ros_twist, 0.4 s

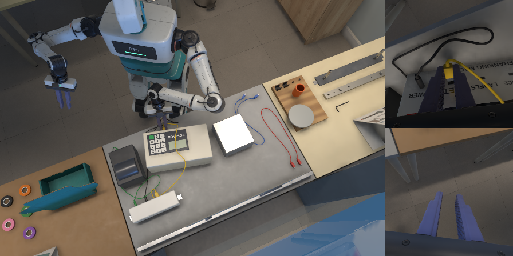R 409 -332 210, 42 -11 -90, 13 -97 18, 24. L 378 156 55, 41 16 -90, -36 93 0, 16. Base. Camera 832 436 1458, -33 -9 -94, -21 98 -1

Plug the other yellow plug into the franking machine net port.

right_twist: {linear: {x: 0.000, y: 0.000, z: 0.000}, angular: {x: 0.00, y: 0.00, z: 0.00}}
right_gripper: {position: 0.024}
left_twist: {linear: {x: 0.024, y: 0.009, z: -0.002}, angular: {x: 0.00, y: 0.00, z: 0.00}}
left_gripper: {position: 0.009}
cmd_vel: {linear: {x: 0.000, y: 0.000}, angular: {z: 0.000}}
